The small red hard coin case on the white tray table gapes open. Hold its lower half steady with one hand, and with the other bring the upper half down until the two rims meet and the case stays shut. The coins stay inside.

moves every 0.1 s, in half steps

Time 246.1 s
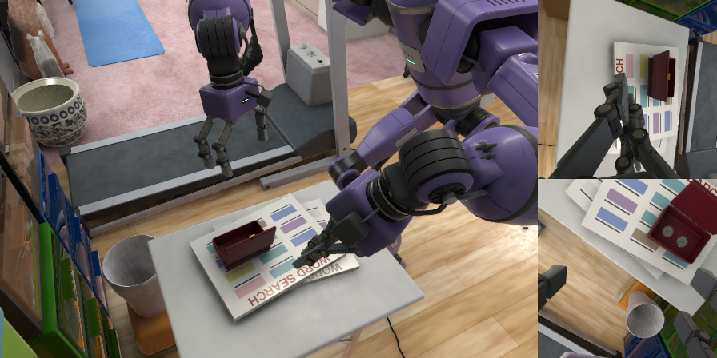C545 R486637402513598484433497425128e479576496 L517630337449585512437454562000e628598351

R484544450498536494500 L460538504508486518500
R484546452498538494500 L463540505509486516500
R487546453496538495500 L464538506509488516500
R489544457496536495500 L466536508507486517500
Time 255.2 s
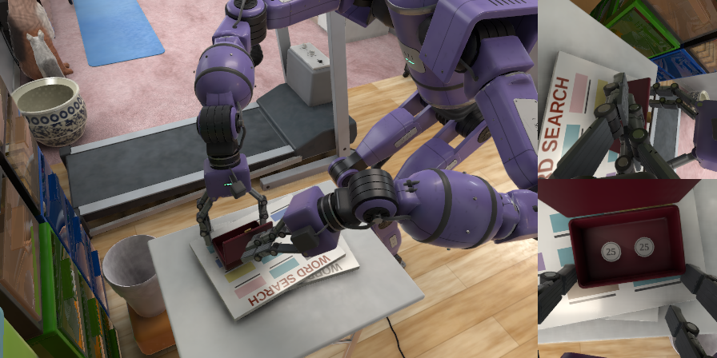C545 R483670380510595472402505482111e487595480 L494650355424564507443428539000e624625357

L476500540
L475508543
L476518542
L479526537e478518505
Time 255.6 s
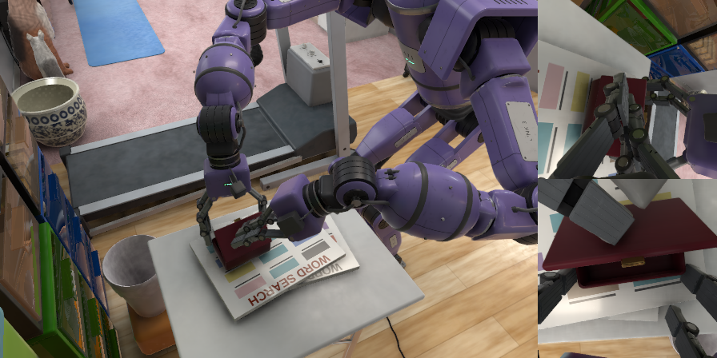C545 R483670380510595472402505482111e487595480 L489653364424564507443428539000e619629357

L484532528
L490532522
L491528515
L495526509
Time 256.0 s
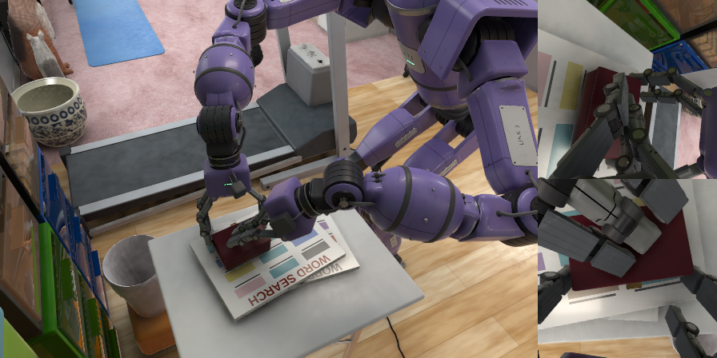C545 R483670380510595472402505482111e487595480 L486659368424564507443428539000e616633359

L498522505
L499520503
L500518500
R500500500 L500520500
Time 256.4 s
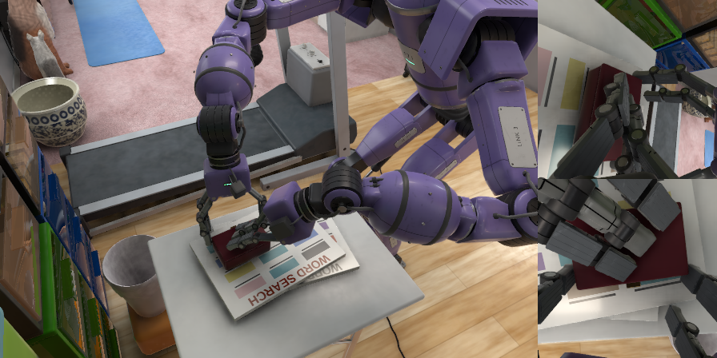C545 R483670380510595472402505482111e487595480 L486662369423564507443428539000e617635360

hold
L500510500
hold
hold
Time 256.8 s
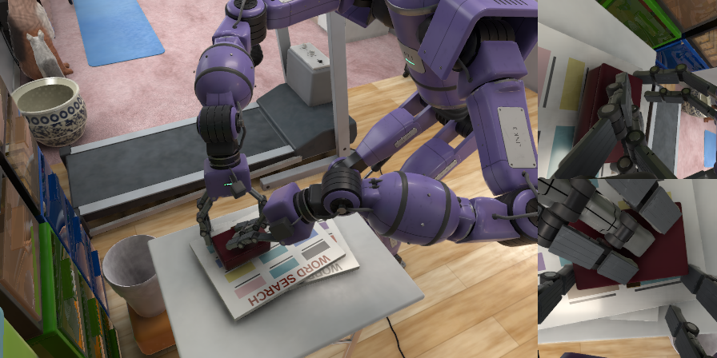C545 R483670380510595472402505482111e487595480 L486663369423563507444427539000e617636360

R500500500500500500517 L504500498
L509490496
L523474488
L539462479
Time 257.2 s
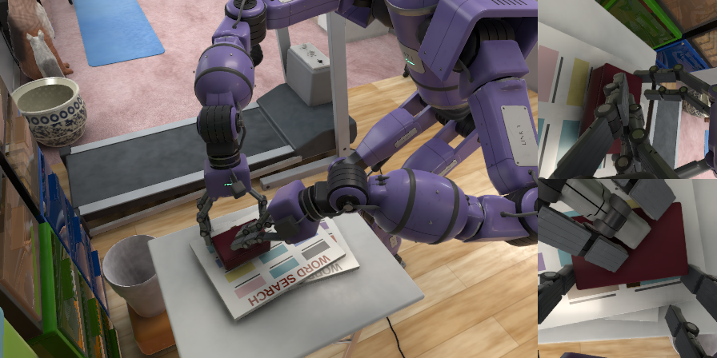C545 R483670380510595472402505482111e487595480 L488660368424564507443428539000e619633359

L556458472
R500498500 L566462466
R500486504 L572464464
R497470508 L572464464
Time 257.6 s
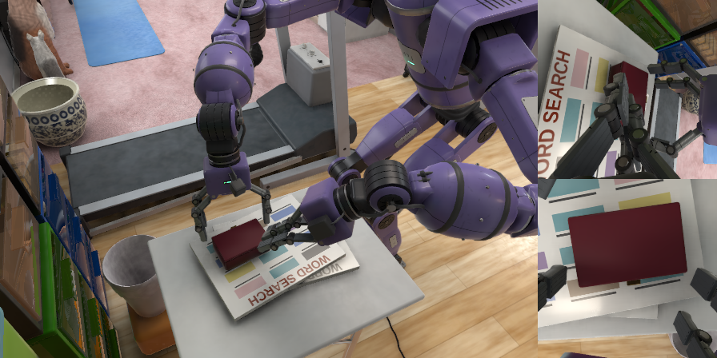C545 R483668381510595472402505482128e486595480 L504651360424564507443428539000e633624358

R494444516 L563464469
R490422524 L554468473
R489410526 L537476480
R491414525 L521486489
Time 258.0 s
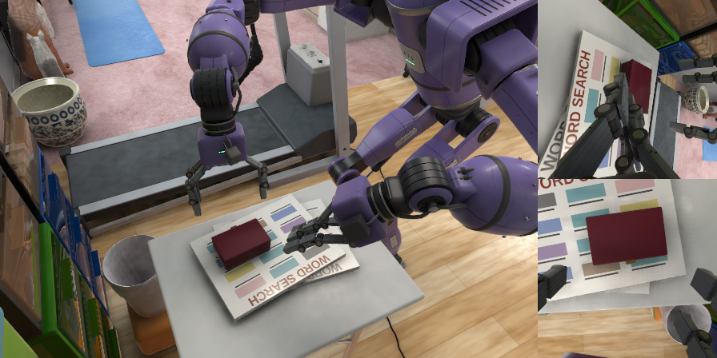C545 R481651386509595471402504482128e483586486 L514644355423564507443428539000e644619360

R494438518 L508494494
R496464510
R498484505
hold
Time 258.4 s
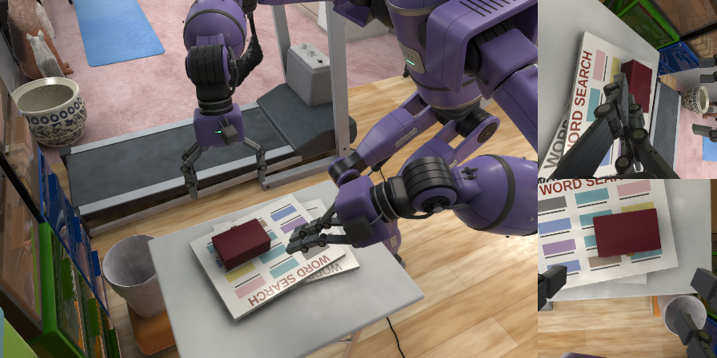C545 R480644388510595472402505482128e481581490 L515644355424564507443428539000e645618360

L502500499
hold
hold
hold
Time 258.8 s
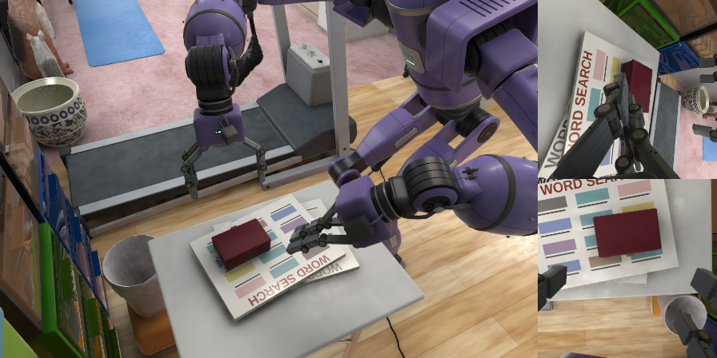C545 R480644388510595472402505482128e482581489 L515644355424564507443428539000e645618360

hold
hold
hold
hold
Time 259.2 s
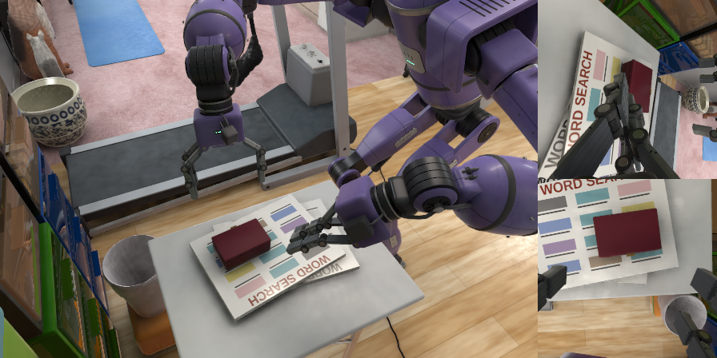C545 R480644388510595472402505482128e481581489 L515644355424564507443428539000e645618360

hold
hold
hold
hold
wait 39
done
